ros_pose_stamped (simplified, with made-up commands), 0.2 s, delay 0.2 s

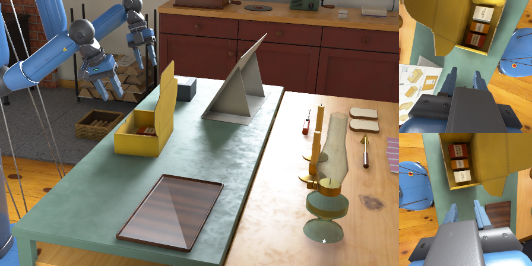R 443 -159 231, 31 26 -92, 95 -4 31, 40. L 480 183 231, 30 -26 -92, -95 -5 -30, 40. Base. Camera 909 -1756 819, -11 91 -40, 99 13 3
right_pose: {position: {x: 0.4427, y: -0.1593, z: 0.2312}, orientation: {x: 0.690, y: 0.694, z: 0.203, w: 0.018}}
right_gripper: {position: 0.0400}
left_pose: {position: {x: 0.4801, y: 0.1835, z: 0.2306}, orientation: {x: -0.696, y: 0.689, z: -0.202, w: 0.014}}
left_gripper: {position: 0.0399}
base: {forward: 0.0000, left: 0.0000, turn_left: 0.000}

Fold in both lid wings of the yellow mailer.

right_pose: {position: {x: 0.4425, y: -0.1611, z: 0.2312}, orientation: {x: 0.690, y: 0.694, z: 0.204, w: 0.018}}
left_pose: {position: {x: 0.4799, y: 0.1821, z: 0.2318}, orientation: {x: -0.696, y: 0.689, z: -0.202, w: 0.015}}
base: {forward: 0.0011, left: 0.0132, turn_left: -0.043}
